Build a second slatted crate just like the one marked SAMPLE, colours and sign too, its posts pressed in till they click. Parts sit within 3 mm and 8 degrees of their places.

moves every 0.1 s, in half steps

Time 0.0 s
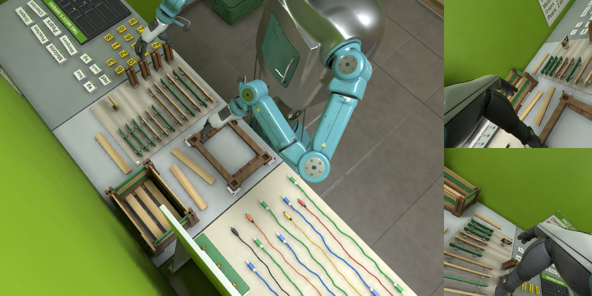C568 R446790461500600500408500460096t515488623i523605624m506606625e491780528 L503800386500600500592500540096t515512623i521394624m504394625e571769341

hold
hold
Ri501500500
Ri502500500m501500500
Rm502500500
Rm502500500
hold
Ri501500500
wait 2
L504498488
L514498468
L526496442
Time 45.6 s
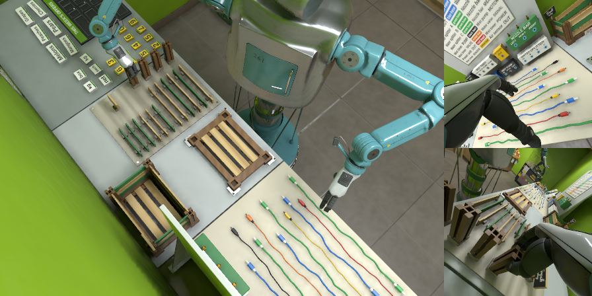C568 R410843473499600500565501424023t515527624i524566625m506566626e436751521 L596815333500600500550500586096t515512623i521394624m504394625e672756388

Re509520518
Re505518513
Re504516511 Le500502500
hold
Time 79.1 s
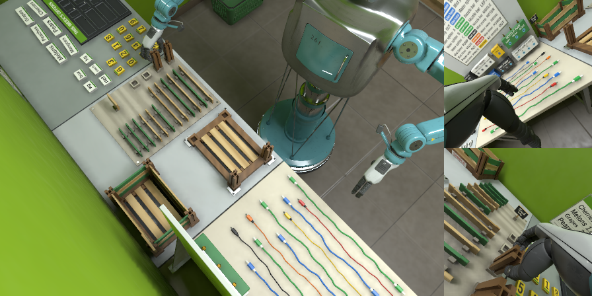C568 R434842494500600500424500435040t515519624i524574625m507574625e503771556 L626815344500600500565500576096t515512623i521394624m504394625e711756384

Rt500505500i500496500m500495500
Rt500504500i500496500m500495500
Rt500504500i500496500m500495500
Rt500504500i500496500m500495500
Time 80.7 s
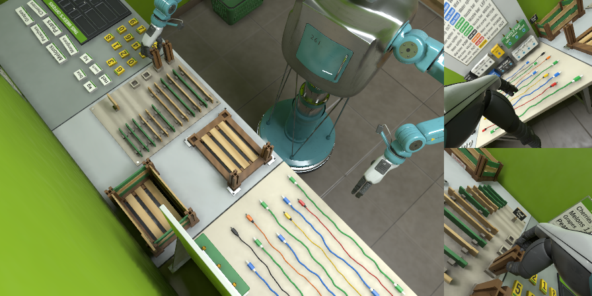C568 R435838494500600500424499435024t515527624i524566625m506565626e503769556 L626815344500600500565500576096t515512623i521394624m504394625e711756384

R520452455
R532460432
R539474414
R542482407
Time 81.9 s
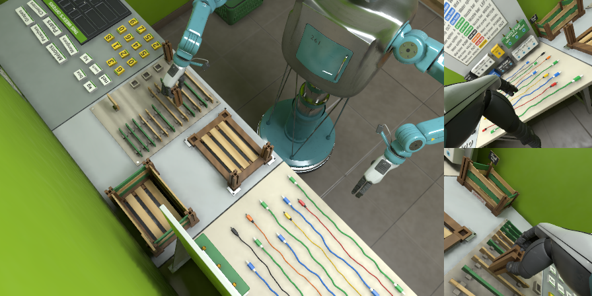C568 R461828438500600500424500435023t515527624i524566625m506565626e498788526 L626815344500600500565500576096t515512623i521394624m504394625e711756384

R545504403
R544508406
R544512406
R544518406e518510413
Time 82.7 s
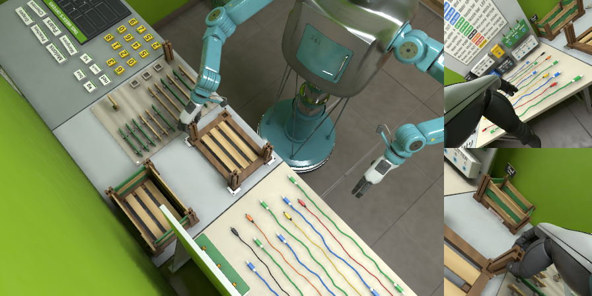C568 R476836406500600500424500435023t515527624i524566625m506566626e505795494 L626815344500600500565500576096t515512623i521394624m504394625e711756384

hold
hold
hold
hold
R500504500501498502500
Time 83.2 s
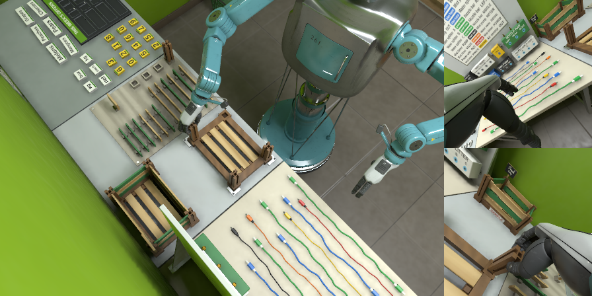C568 R476836405500600500424499435023t515527624i524566625m506566626e505795494 L626815344500600500565500576096t515512623i521394624m504394625e711756384

R502510499502498503500
R502512499
R500510500
R500512500
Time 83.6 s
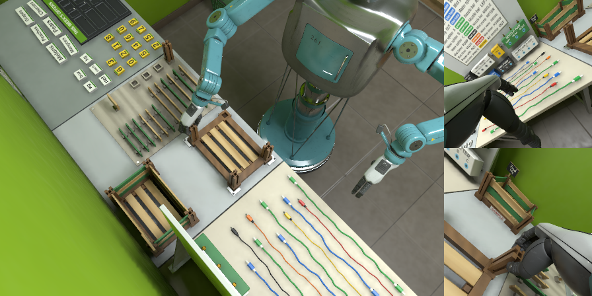C568 R476839405498600501425499434023t515527624i524566625m506566626e505796494 L626815344500600500565500576096t515512623i521394624m504394625e711756384

R500514500
R500510500
R500504500
hold
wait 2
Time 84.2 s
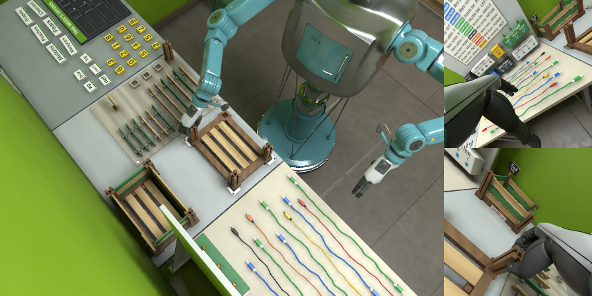C568 R476840405498600501425499434023t515527624i524566625m506566626e506797494 L626815344500600500565500576096t515512623i521394624m504394625e711756384

R500506500t501525492i498488496m500486494
R500512500t502530489i498485495m500484493
R501514502499500503500t502531488i498485495m499483492
R502514499t503531488
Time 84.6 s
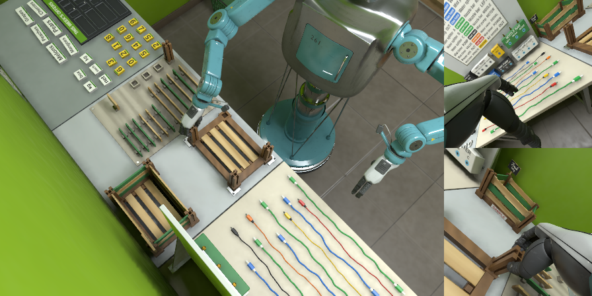C568 R476842405497600500425498434022t514528624i523565625m506565625e506798494 L626815344500600500565500576096t515512623i521394624m504394625e711756384

R500518500
R501524502502498499500
R499528503
R499530503502500499500
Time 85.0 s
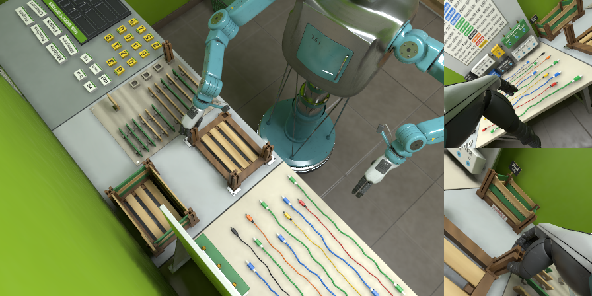C568 R476843405497600499425497434022t513528624i523564624m505564625e507798494 L627815344500600500565500576096t515512623i521394624m504394625e711756384

R500518504t505531488m500484494
R500508504
R499498503
R501492502
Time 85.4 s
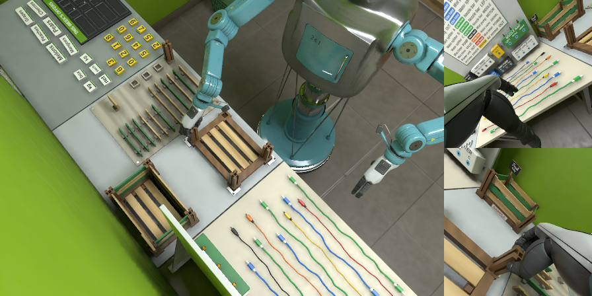C568 R476843405497600500425498434022t514527624i523565625m506564625e507798494 L626816344500600500565500576096t515512623i521394624m504394625e711756384

R501490502
hold
hold
hold
hold
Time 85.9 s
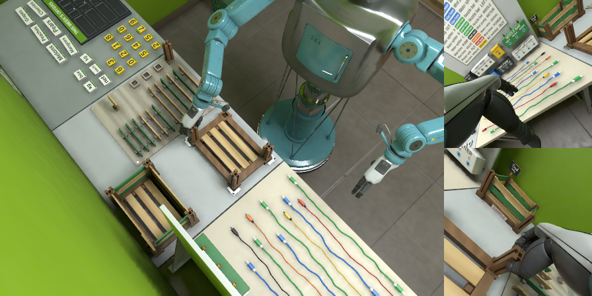C568 R476842405497600500425498434022t514527624i523565625m506564625e507798494 L626815344500600500565500576096t515512623i521394624m504394625e711756384

R498486501
R500476500
R498470501500502500500
R497474502502504499500
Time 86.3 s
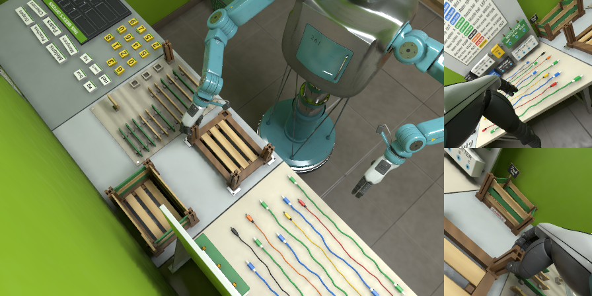C568 R476838405497600500425497434022t515527624i523564625m506564625e506797494 L626815344500600500565500576096t515512623i521394624m504394625e711756384

R497482502
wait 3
R500498500
hold
hold
R499498498496502498500
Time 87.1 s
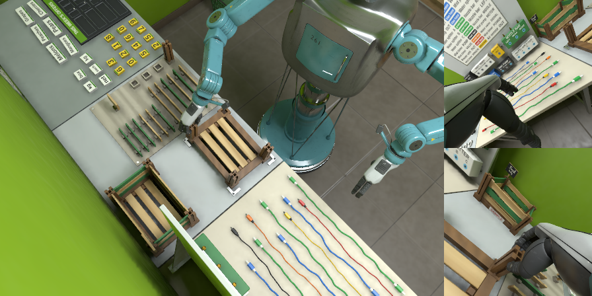C568 R476837405497600501424498435022t514527624i523564625m506564625e506796493 L626815344500600500565500576096t515512623i521394624m504394625e711756384

R499500498492502495500
R498502501491500493500
R498502501491500493500
R498500501494500494500
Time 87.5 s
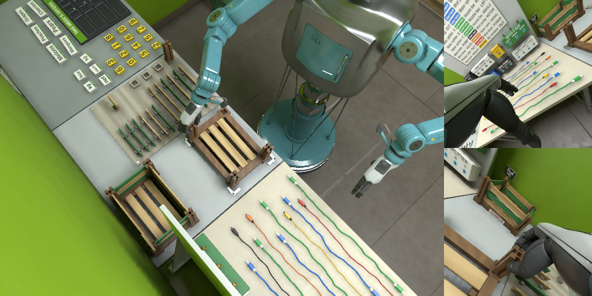C568 R476837405501600495424497435022t514527624i523564625m506564625e506797495 L626815344500600500565500576096t515512623i521394624m504394625e711756384

hold
R500498500
hold
hold
R500498500492500495500
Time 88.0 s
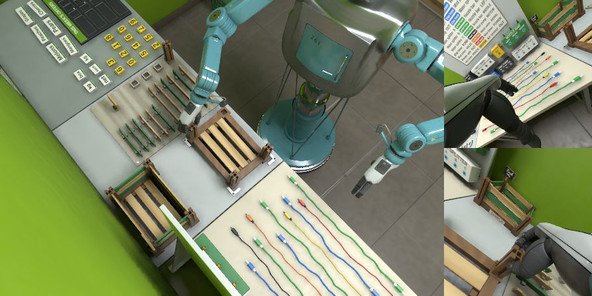C568 R476837405502600494424497435022t514527624i523564625m506564625e505797496 L626815344500600500565500576096t515512623i521394624m504394625e711756384

R498500501487500489500t503532487i499487496e494500517
R499504503
R501508502
R502512499
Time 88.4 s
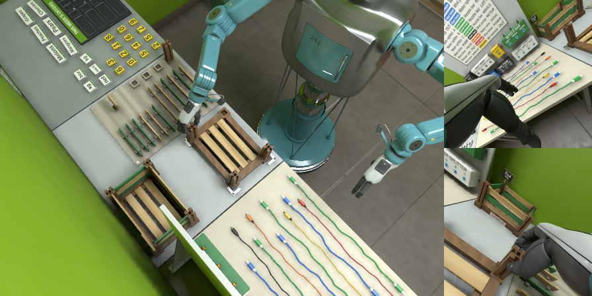C568 R476839405506599488424497435022t514527624i524564625m506564625e505798498 L626815344500600500565500576096t515512623i521394624m504394625e711756384

R502512499
R500508500499500498500
hold
R500504500
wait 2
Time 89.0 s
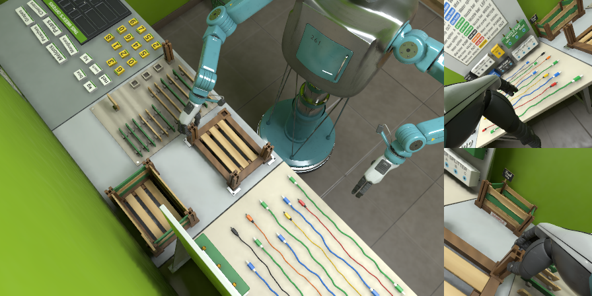C568 R476840405506599488424497435022t514527624i524564625m506564625e505798498 L626815344500600500565500576096t515512623i521394624m504394625e711756384

R500510500
R498518501499502498500
R498524501
R498532501499502498500
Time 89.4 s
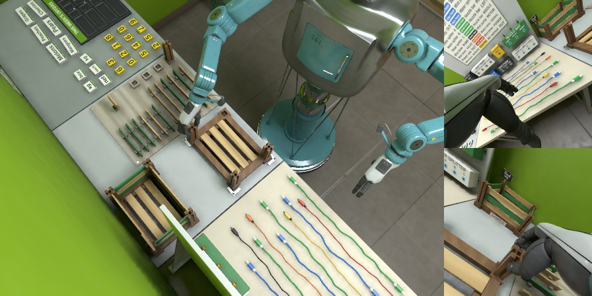C568 R476840405506599486423496436022t513527624i524564625m506564625e506799498 L627815344500600500565500576096t515512623i521394624m504394625e711756384

R498540501
R498544501500502496500t505532488
R498542501
R498536501
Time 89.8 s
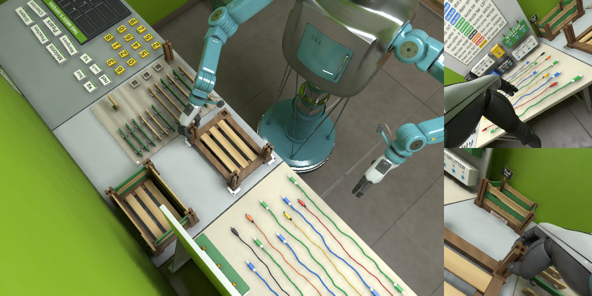C568 R476844405508599485423497437021t513527624i524563625m506564625e507800499 L627815344500600500565500576096t515512623i521394624m504394625e711756384

R498520501
R498506501502500499500
R498496501
R498488501
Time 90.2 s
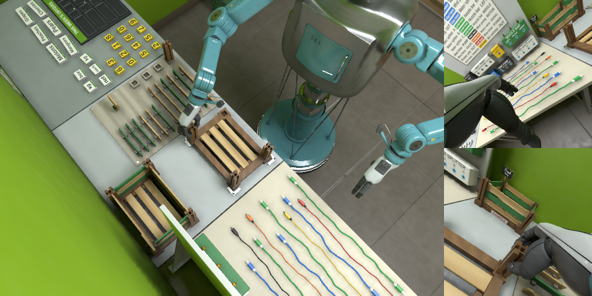C568 R475844405509599486423498436022t513527624i524564625m506564625e506800499 L626816344500600500565500576096t515512623i521394624m504394625e711756384

R498486501
R500488500
hold
hold
hold
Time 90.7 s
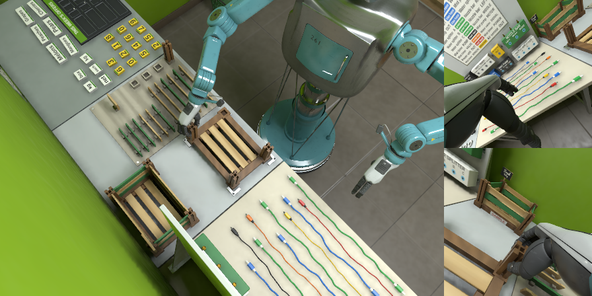C568 R475842405508599485423497436022t513527624i524564625m506564625e506800499 L626815344500600500565500576096t515512623i521394624m504394625e711756384

hold
Rt504525492i498490497m500488495
Rt501509498i499497499m500496498
Rt500499500i500501500m500501500
Rt500499500
Rt500499500i500502500m500502500
Rt501499500i500502500m500502500
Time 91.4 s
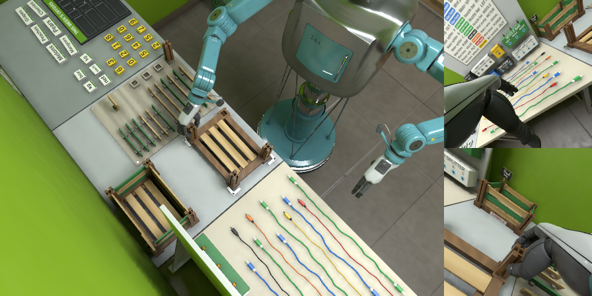C568 R475842405508599485423497436027t512524624i524566625m506566626e506800499 L626815344500600500565500576096t515512623i521394624m504394625e711756384

Rt501496500i500506500m500506500
Rt502495500i500506500m500506500
Rt502497500
Rt501500500
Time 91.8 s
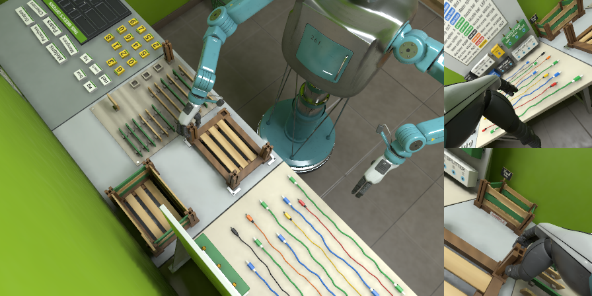C568 R475842405508599485423497436038t514520624i524572625m506573625e506800499 L626815344500600500565500576096t515512623i521394624m504394625e711756384

Rt501501500
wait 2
R500500500501500502500
R500500500504500502500
R500500500505500501500
